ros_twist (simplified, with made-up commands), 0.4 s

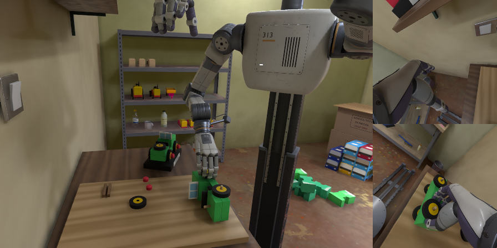R 304 -150 924, -1 1 -100, 72 69 0, 55, tips 16 11 124, 22 81 126, 4 80 126, -13 72 121, -28 75 109. L 620 -81 1386, 0 0 -100, -100 0 0, 96, tips 15 12 123, 21 -106 124, 4 -106 125, -13 -107 122, -28 -104 102. Base. Camera 1033 210 1351, -80 -51 -30, -55 84 3

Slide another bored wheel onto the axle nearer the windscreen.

right_twist: {linear: {x: 0.009, y: -0.012, z: 0.025}, angular: {x: 0.00, y: 0.00, z: 0.00}}
right_gripper: {position: 0.076}
right_thumb: {thumb_x: 0.001, thumb_y: -0.027, thumb_z: 0.000}
right_index: {index_x: 0.000, index_y: 0.034, index_z: 0.000}
right_middle: {middle_x: -0.002, middle_y: 0.030, middle_z: 0.001}
right_ring: {ring_x: 0.000, ring_y: 0.044, ring_z: 0.000}
right_little: {little_x: 0.002, little_y: 0.041, little_z: -0.002}
left_twist: {linear: {x: 0.000, y: 0.000, z: 0.000}, angular: {x: 0.00, y: 0.00, z: 0.00}}
left_gripper: {position: 0.096}
left_thumb: {thumb_x: 0.000, thumb_y: 0.000, thumb_z: 0.000}
left_index: {index_x: 0.000, index_y: 0.000, index_z: 0.000}
left_middle: {middle_x: 0.000, middle_y: 0.000, middle_z: 0.000}
left_ring: {ring_x: 0.000, ring_y: 0.000, ring_z: 0.000}
left_little: {little_x: 0.000, little_y: 0.000, little_z: 0.000}
cmd_vel: {linear: {x: 0.000, y: 0.000}, angular: {z: 0.000}}
